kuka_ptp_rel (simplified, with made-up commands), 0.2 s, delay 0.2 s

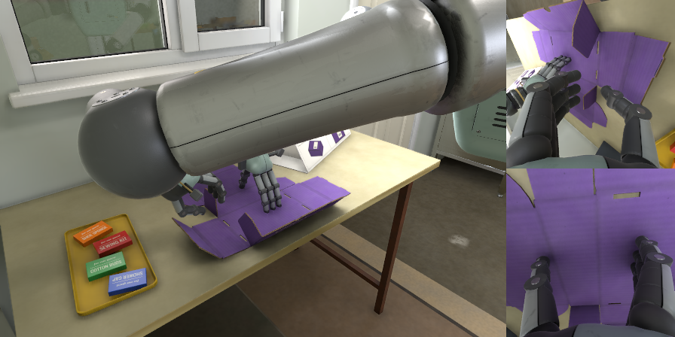R joints 83 -4 -126 53 -57 15 -15, 596 -14 18, 0 0 -100, -98 20 0, 126, tips 0 -76 146, 23 74 147, 0 74 147, -23 74 147. L joints 65 49 -76 78 -68 21 13, 552 208 121, -6 -62 -78, 22 76 -62, 31, tips 0 25 145, 23 -23 147, 0 -23 147, -23 -23 147. Torso joints 768. Base. Camera 35 621 544, 59 -66 -46, -75 -66 -2

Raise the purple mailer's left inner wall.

R: PTP_REL {A1 0.01, A2 0.04, A3 0.01, A4 0.05, A5 0.02, A6 -0.02, A7 0.00}
R: GRIP(117.0)
L: PTP_REL {A1 -0.44, A2 -1.81, A3 -2.45, A4 -7.33, A5 0.15, A6 2.65, A7 -5.73}
L: GRIP(29.1)
L: SET_thumb({thumb_x 0.0, thumb_y -1.1, thumb_z -0.2})
L: SET_middle({middle_x 0.0, middle_y 1.4, middle_z -0.1})
L: SET_ring({ring_x 0.0, ring_y 1.5, ring_z -0.2})
